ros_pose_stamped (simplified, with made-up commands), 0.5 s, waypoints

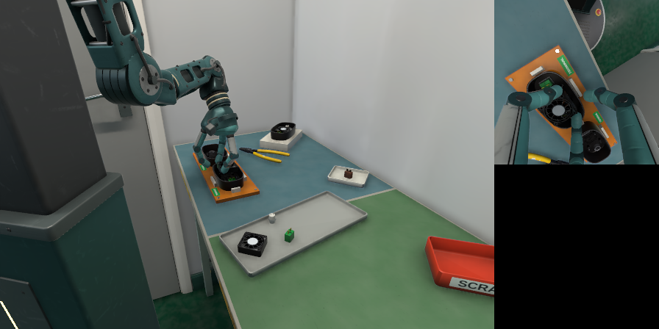R 343 -74 871, -11 18 -98, 45 89 11, 44, tips 0 -35 152, 19 11 149, -30 17 152. Base. Camera -333 -347 1210, 87 23 -43, 24 -97 -4
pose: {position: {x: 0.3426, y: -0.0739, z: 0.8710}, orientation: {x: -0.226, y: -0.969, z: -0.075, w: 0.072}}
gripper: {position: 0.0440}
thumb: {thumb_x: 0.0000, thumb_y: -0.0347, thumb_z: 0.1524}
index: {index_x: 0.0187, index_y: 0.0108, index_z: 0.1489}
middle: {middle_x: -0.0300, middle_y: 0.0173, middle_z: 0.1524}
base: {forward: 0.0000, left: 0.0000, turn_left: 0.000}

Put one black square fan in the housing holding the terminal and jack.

pose: {position: {x: 0.3426, y: -0.0745, z: 0.8507}, orientation: {x: -0.228, y: -0.968, z: -0.074, w: 0.070}}
gripper: {position: 0.0292}
thumb: {thumb_x: 0.0000, thumb_y: -0.0242, thumb_z: 0.1495}
index: {index_x: 0.0182, index_y: 0.0110, index_z: 0.1487}
middle: {middle_x: -0.0180, middle_y: 0.0109, middle_z: 0.1490}
base: {forward: -0.0002, left: 0.0000, turn_left: 0.000}
